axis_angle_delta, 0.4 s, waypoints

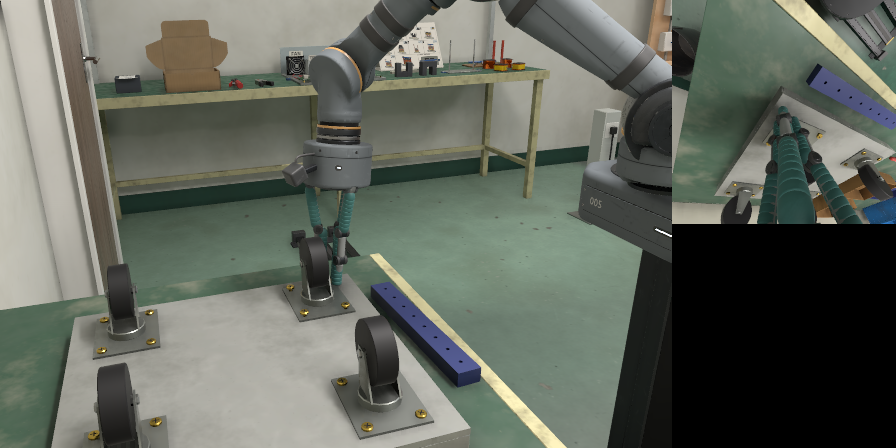R 537 -126 826, 11 11 -99, -96 26 -8, 14. Base. Camera 754 651 1215, -26 -90 -36, -96 29 -2

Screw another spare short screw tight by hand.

position: -0.3 0.6 0.0; rotation: 0.00 0.01 -1.00 39.9; gripper: 0.0
base: 0.0 0.0 0.0
